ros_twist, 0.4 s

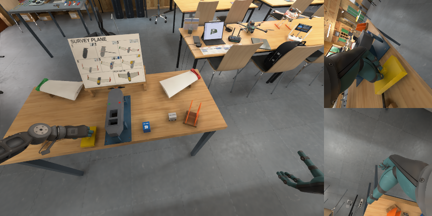R 397 -498 189, 86 0 -50, -50 0 -86, 96, tips 15 -12 123, 21 106 124, 4 106 125, -13 107 122. L 453 476 49, 36 11 -93, -30 95 -1, 8, tips 16 -30 125, 23 -53 125, 7 -51 124, -10 -43 56. Base. Head 8 55. Camera 232 10 720, 57 8 -82, 14 -99 0

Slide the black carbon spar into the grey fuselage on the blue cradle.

right_twist: {linear: {x: 0.000, y: 0.000, z: 0.000}, angular: {x: 0.00, y: 0.00, z: 0.00}}
right_gripper: {position: 0.096}
right_thumb: {thumb_x: 0.000, thumb_y: 0.000, thumb_z: 0.000}
right_index: {index_x: 0.000, index_y: 0.000, index_z: 0.000}
right_middle: {middle_x: 0.000, middle_y: 0.000, middle_z: 0.000}
right_ring: {ring_x: 0.000, ring_y: 0.000, ring_z: 0.000}
left_twist: {linear: {x: -0.001, y: 0.001, z: 0.011}, angular: {x: 0.00, y: 0.00, z: 0.00}}
left_gripper: {position: 0.000}
left_thumb: {thumb_x: 0.000, thumb_y: -0.016, thumb_z: -0.007}
left_index: {index_x: -0.001, index_y: 0.004, index_z: -0.003}
left_middle: {middle_x: -0.001, middle_y: 0.004, middle_z: -0.004}
left_ring: {ring_x: 0.000, ring_y: 0.000, ring_z: 0.000}
cmd_vel: {linear: {x: 0.000, y: 0.000}, angular: {z: 0.000}}
head: {pan: 0.00, tilt: 0.00}
